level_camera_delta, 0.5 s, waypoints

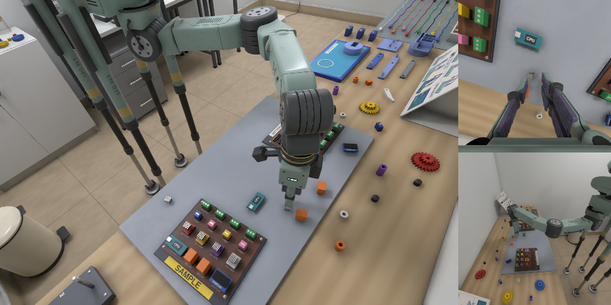R 91 501 299, 0 100 1, 32 0 95, 26. Base. Camera 570, -8 75 66, 99 10 0

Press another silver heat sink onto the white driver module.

R498508496499500500500 B500500500
